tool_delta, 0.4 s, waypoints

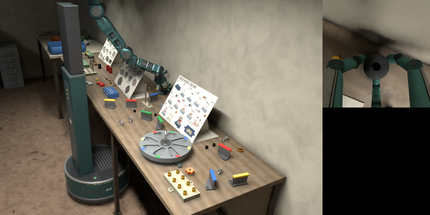R 50 844 2130, 31 91 26, 39 12 -91, 52, tips 0 -34 153, 30 17 153, -29 17 153. Base. Camera 878, 1 42 91, 100 -3 0

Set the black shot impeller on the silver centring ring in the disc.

R500500500500500500448t500526489i469482484m530483484 B500500500
